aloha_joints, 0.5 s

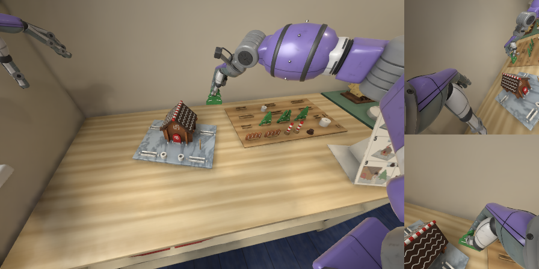R joints 125 61 -103 91 72 -49 66, 631 -303 212, 12 32 -94, 93 -36 0, 0, tips 16 38 123, 16 56 124, 6 45 63, -10 43 56. L joints 107 33 -39 70 82 -80 -21, 650 150 374, 17 -20 -97, -63 74 -26, 96, tips 15 12 123, 21 -106 124, 4 -106 125, -13 -107 122. Torso joints 428. Base. Camera 161 -35 512, 64 -30 -71, -43 -91 0
[1.859, 0.570, -0.679, 1.219, 1.435, -1.395, -0.360, 1.00, 0.015, 0.012, 0.123, 0.021, -0.106, 0.124, 0.004, -0.106, 0.125, -0.013, -0.107, 0.122, 2.183, 1.071, -1.790, 1.584, 1.257, -0.856, 1.151, 0.00, 0.016, 0.038, 0.123, 0.016, 0.056, 0.124, 0.006, 0.045, 0.063, -0.010, 0.043, 0.056, 0.428, 0.000, 0.000, 0.000]

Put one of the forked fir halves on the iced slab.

[1.861, 0.570, -0.679, 1.219, 1.435, -1.396, -0.360, 1.00, 0.015, 0.012, 0.123, 0.021, -0.106, 0.124, 0.004, -0.106, 0.125, -0.013, -0.107, 0.122, 2.230, 0.729, -1.792, 1.462, 1.161, -1.013, 1.485, 0.00, 0.016, 0.044, 0.121, 0.017, 0.049, 0.122, 0.006, 0.045, 0.063, -0.010, 0.043, 0.056, 0.428, 0.000, 0.000, 0.000]
